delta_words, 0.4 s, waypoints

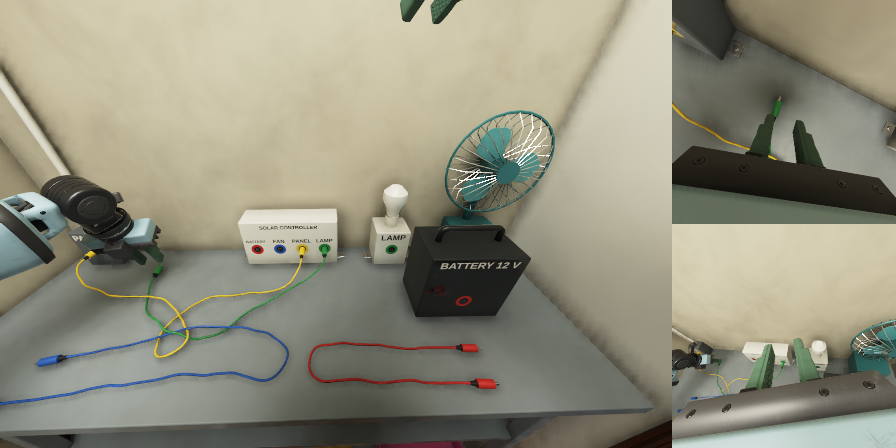R 95 -65 320, -27 51 81, 95 0 32, 28. L -460 373 419, -8 94 33, 97 -1 25, 28. Base. Camera 1291, 0 54 84, 100 0 0

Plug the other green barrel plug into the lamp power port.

R right 1 L left 13 down 12 away 1 tipaway 0 B500500500
